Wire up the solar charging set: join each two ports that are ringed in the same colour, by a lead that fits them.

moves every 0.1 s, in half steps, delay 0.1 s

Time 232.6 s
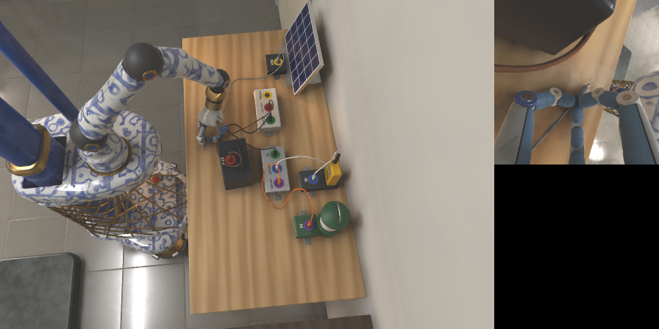C568 R450807396473582450404472505006t500489631i510506630m492506632e425692398

R512446519525514460500i497498499m506495496
R520448526532518451500t500504498
R529448538536522447500
R540450545538524447500
R551454554538524449500
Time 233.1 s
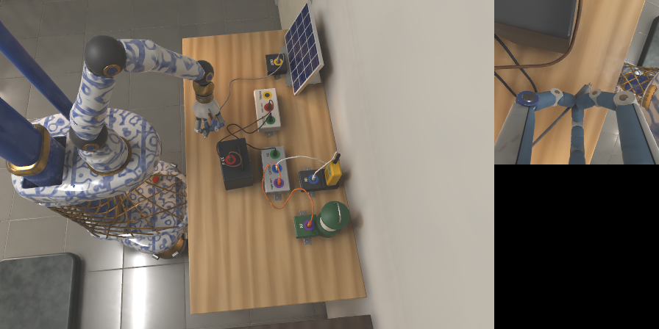C568 R456795403501596472401506516003t500490632i508504629m493506633e406676390

R559458559536524451500t500505497i498499499m506494494
R564462563534524455500t500506497i497499499m507494494
R568468564535524459500t500506496i496498498m508493493
R572474562533522463500t500507496i496498498m509493493
R573480560533522465500
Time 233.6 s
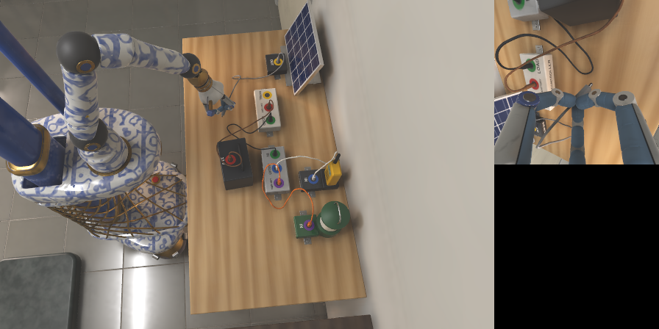C568 R474783420542591500420537547001t500490632i507503629m493506633e396672390

R573486556531520469500
R567494550528518473500i496498498e496522589
R562500545524518476500
R558500543522518476500
R562502539524520476500e458582668
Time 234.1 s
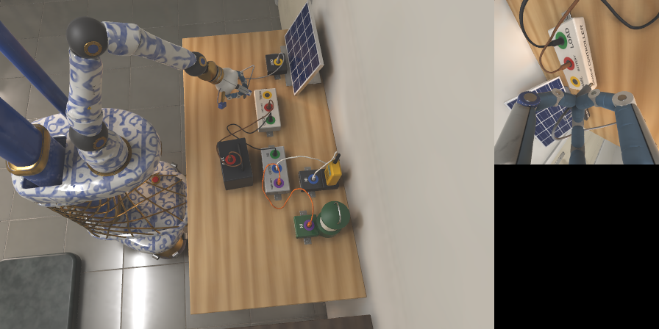C568 R492782434564576512440539570001t500491632i506503629m493506633e394679414

R565504536526522474500e466604664
R559514533522520474500e481606630
R548524522516516479500e496598595
R531530511e501574562
R516528505e503548538
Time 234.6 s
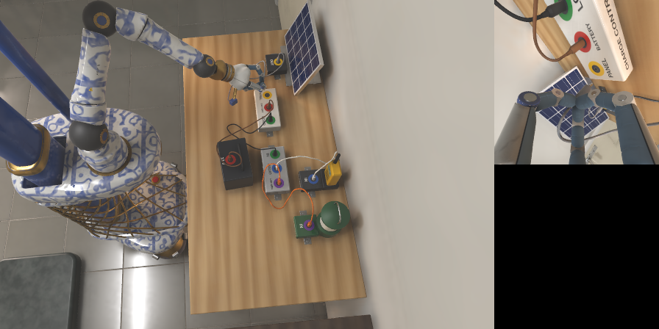C568 R507785442579561513460534585001t500491632i506503629m493506633e391701442

R506518499500502498500t500506496i497499498m508493493e502524518
Rt500505497i498499499m507493494e501510506
hold
hold
R500510496502498498500t500506496i497499498m508493493
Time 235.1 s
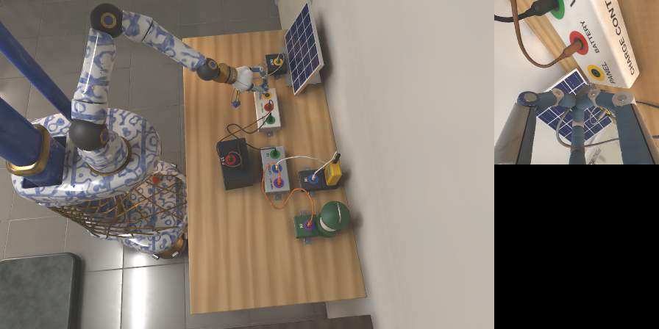C568 R508788442579560512461534586001t500491633i507503629m493506633e392704444

R501518494502498496500t500509494i493497495m512490489
R501522492502500496500i492496495m513490489
R501522492502500496500t500510493
R504516498i492496494
R508510505
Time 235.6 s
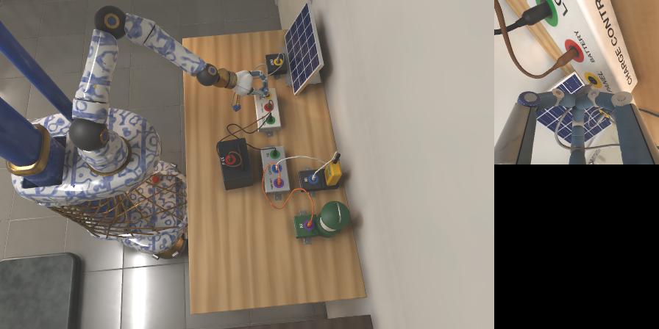C568 R509792440581557514461534586001t500491633i506503630m494506634e392712449

R508508505
R504510504t500511493i491496493m514489487
R502512502t500512491i490495492m516488485
R500516502t500513490i488494490m517487483
R500518502t500514490m518487482
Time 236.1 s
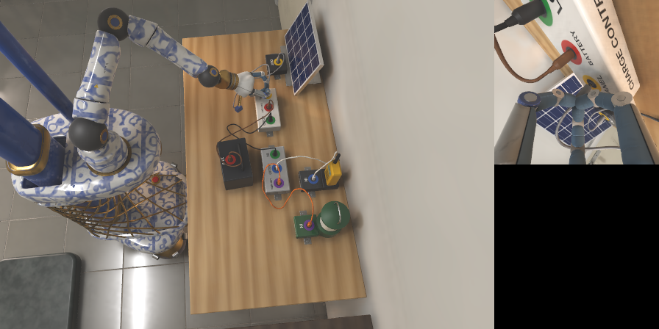C568 R510794441581556514462534586000t500491632i506503629m493506634e393714449

R498522500
R496524500
R496524500
R498522502i488494490
R500522502498500502500
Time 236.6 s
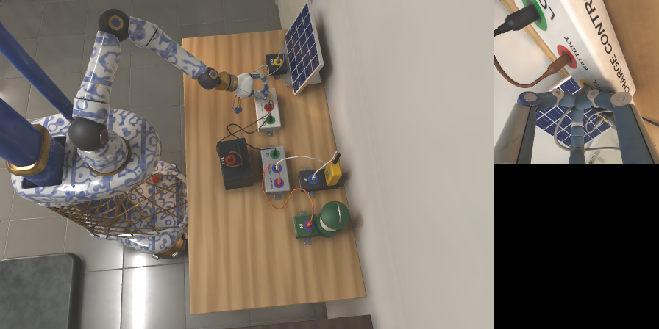C568 R509795441582556514462534586000t500491633i505503629m492506634e393715450

R500522502
hold
R500512502
R500506502
R500504502
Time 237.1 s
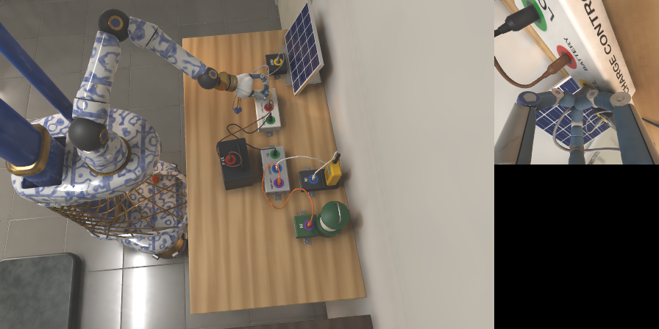C568 R509795441582556514462534586000t500490633i505502629m492505634e392715450

hold
hold
R498502502t500513491i490495491m517489484
R500498500t500505495i497499497m509494491
Rt500497498i506504501m498500497
R498496500t500493500i509506503m493502499
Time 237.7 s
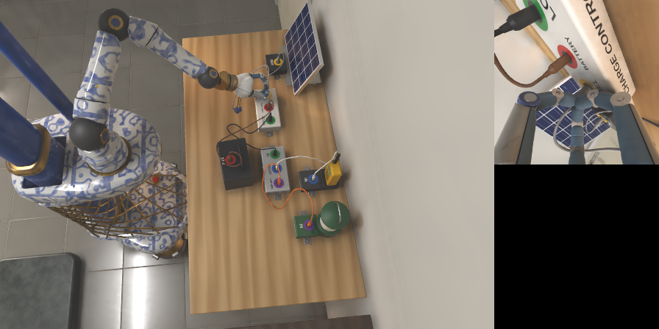C568 R509795441581557514462534586000t500491633i505502630m493506634e393714450

R498496500t500493500m492502499
Rt500495501
R500500500m498501500
R500500500t500500501i503501501
hold
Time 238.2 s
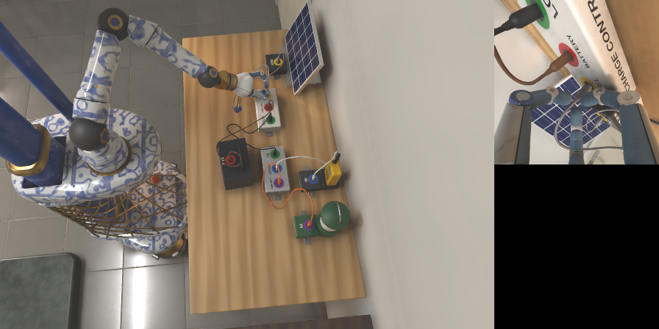C568 R509794441581557514462534586016t500483633i513508632m486508632e393713449

Rt500501500i503501502m500500501
hold
R496496498
R490492497i503501501
R484484497
R480478498t500497500i502501500m498501500
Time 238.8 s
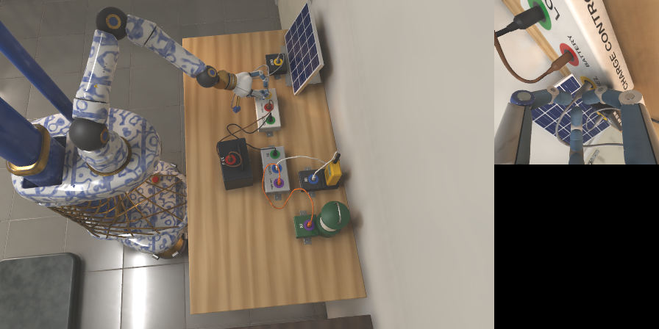C568 R507793441581557514462534586017t500484633i516509634m486508633e391711449

R474472496t500492500i506504499m493504500
R471468494500500502500t500486501i510506499m489507500
R475454494501498508500t500485502i512507502m487508502
R481442494503498514500
R485438493504498520500
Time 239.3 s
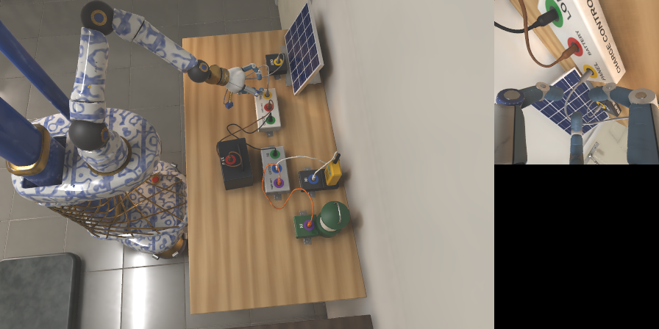C568 R501782440578561515459531586047t500468634i527515634m473516634e387696439

R490438495502498524500
R495440494502496520500i501501500
R500440496501496512500
R498444498501498510500
R494448497499500512500
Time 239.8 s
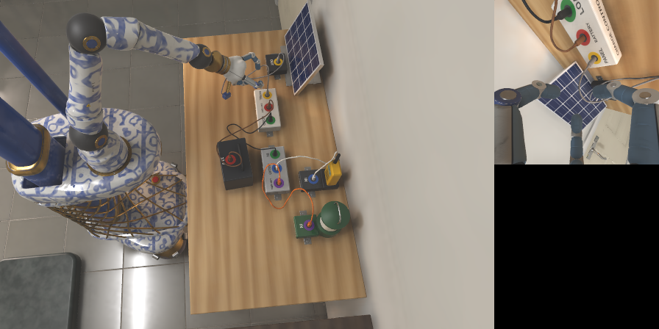C568 R499768439568572517454524585051t500466635i529517635m471517635e397675400

R488456499497500514500
R482470504493500515500
R482482504489502513500
R488492503490502505500
R496496500
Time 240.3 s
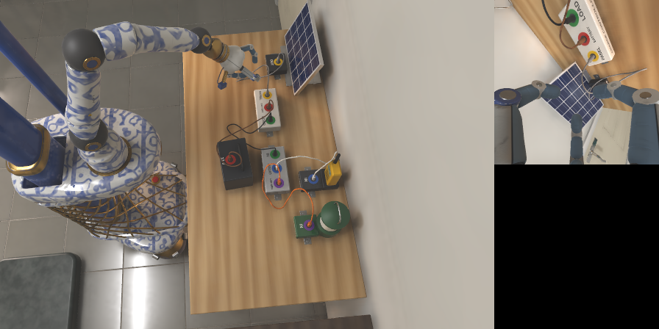C568 R495761439561579511452525584052t500466635i529517635m471517635e397673392

R498498500498500500500
R500500500
hold
hold
hold
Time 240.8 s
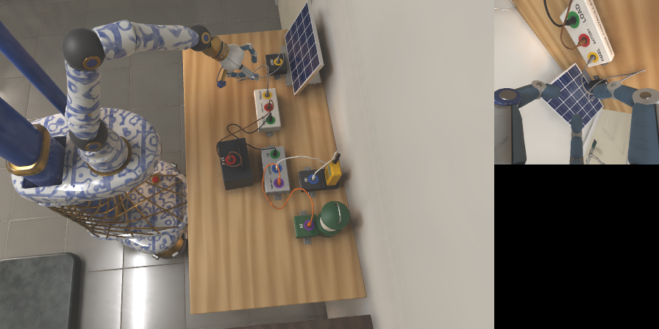C568 R495761439561579510452526584052t500466635i529517635m471517635e397673392

hold
hold
hold
hold
hold
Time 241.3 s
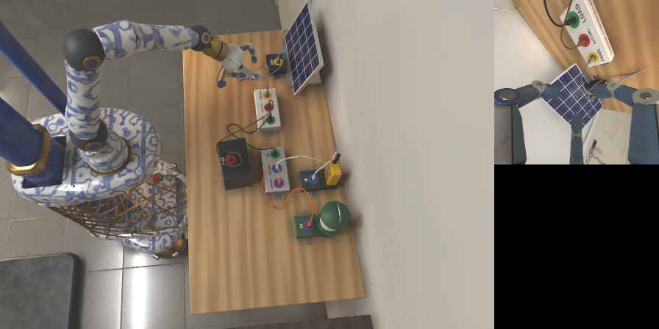C568 R495761439561579510452526584052t500466635i529517635m471517635e397673392

hold
hold
hold
hold
hold
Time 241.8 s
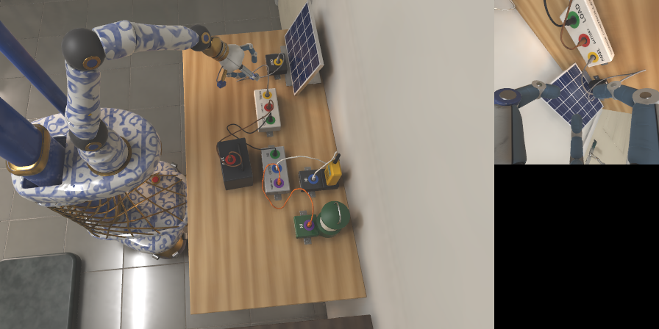C568 R495761439561579510452526584052t500466635i529517635m471517635e397673392

done
